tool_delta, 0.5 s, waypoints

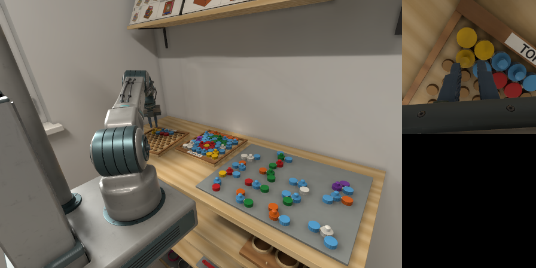R -323 454 1193, -3 99 15, 99 1 13, 20. Base. Camera 524, -4 41 91, 100 9 0

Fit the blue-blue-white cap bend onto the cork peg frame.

R356624471499496546512 B500500500
